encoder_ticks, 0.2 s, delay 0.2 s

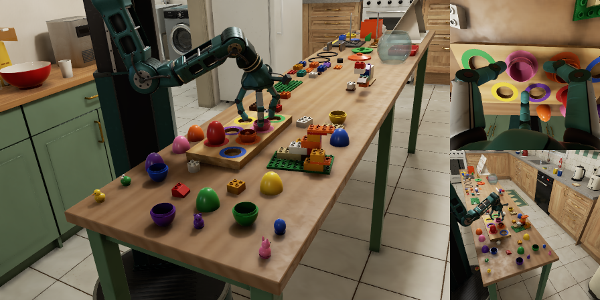R joints -81 8 107 24 -82 145, 100 395 66, 0 0 -100, 49 -87 0, 73, tips 0 -45 152, 38 22 152, -39 22 153. Torso joints 766. Base. Camera 1240 278 487, -91 1 -41, 4 100 -8
1130,2143,3261,2318,1114,3701,73,0,-45,152,38,22,152,-39,22,153,766,0,0,2048

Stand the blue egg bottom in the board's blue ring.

1266,2090,3459,2382,935,3676,79,0,-48,152,41,24,152,-41,24,153,766,0,0,2048
